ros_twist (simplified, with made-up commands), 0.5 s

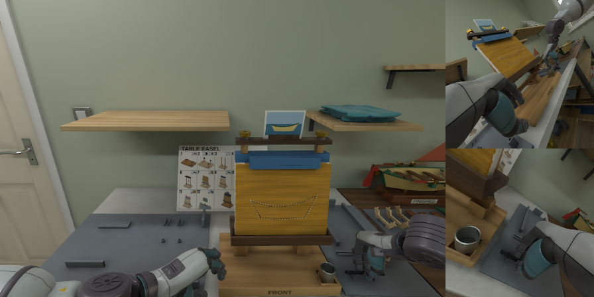R 689 -421 842, -1 -2 -100, 100 -9 -1, 4, tips 20 45 152, 32 69 154, 8 70 154. L 613 34 891, 38 -37 -85, -60 60 -53, 38, tips 22 -29 154, 34 -87 155, 9 -87 155. Base. Head 0 20. Camera 243 0 1388, 94 0 -34, 0 -100 0

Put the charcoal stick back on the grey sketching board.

right_twist: {linear: {x: 0.001, y: 0.000, z: -0.012}, angular: {x: 0.00, y: 0.00, z: 0.00}}
right_gripper: {position: 0.000}
right_thumb: {thumb_x: 0.000, thumb_y: -0.006, thumb_z: 0.004}
right_index: {index_x: 0.001, index_y: 0.005, index_z: 0.002}
right_middle: {middle_x: 0.001, middle_y: 0.004, middle_z: 0.003}
left_twist: {linear: {x: 0.000, y: 0.000, z: 0.000}, angular: {x: 0.00, y: 0.00, z: 0.00}}
left_gripper: {position: 0.038}
left_thumb: {thumb_x: 0.000, thumb_y: 0.000, thumb_z: 0.000}
left_index: {index_x: 0.000, index_y: 0.000, index_z: 0.000}
left_middle: {middle_x: 0.000, middle_y: 0.000, middle_z: 0.000}
cmd_vel: {linear: {x: 0.000, y: 0.000}, angular: {z: 0.000}}
head: {pan: 0.00, tilt: 0.00}
